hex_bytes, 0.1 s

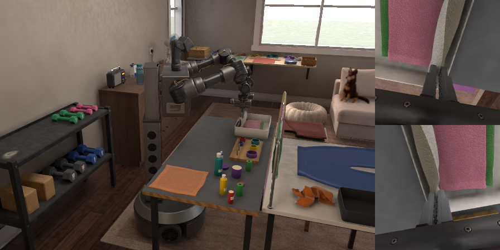R 392 782 2177, 0 100 0, 95 0 -30, 4. L 440 782 2331, 0 100 1, -96 0 30, 7. Base. Camera 906, 0 36 93, 100 -1 0

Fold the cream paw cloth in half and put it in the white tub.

80283F81B800800800FCF7FD7B6817800800800EDE800800800
